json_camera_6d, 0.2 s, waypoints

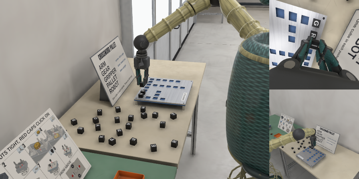R 45 -49 1758, 3 91 42, -94 -12 33, 24. Base. Camera 833, -4 -90 -43
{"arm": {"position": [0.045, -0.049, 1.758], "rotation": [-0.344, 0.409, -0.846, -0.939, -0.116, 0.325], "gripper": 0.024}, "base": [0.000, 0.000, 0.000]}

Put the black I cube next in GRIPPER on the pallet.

{"arm": {"position": [0.057, -0.041, 1.779], "rotation": [-0.302, 0.418, -0.857, -0.953, -0.104, 0.285], "gripper": 0.000}, "base": [0.000, 0.000, 0.000]}
